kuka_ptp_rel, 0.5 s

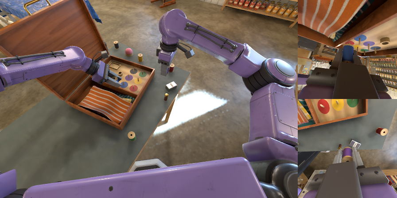R joints 92 35 100 90 -45 -125 40, 538 -138 162, 0 0 -100, 85 -52 0, 30. L joints 115 38 48 89 -7 -57 116, 550 98 98, -3 -67 -74, 100 -3 -1, 31. Torso joints 681. Base. Camera 119 -8 583, 53 -6 -84, -12 -99 0

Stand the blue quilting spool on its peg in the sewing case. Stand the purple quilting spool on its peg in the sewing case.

R: PTP_REL {A1 -0.10, A2 -0.16, A3 0.08, A4 -0.81, A5 -0.22, A6 -0.05, A7 -0.65}
R: GRIP(25.6)
L: PTP_REL {A1 -3.66, A2 -5.02, A3 1.85, A4 -7.61, A5 1.69, A6 -1.66, A7 -0.08}
L: GRIP(26.8)
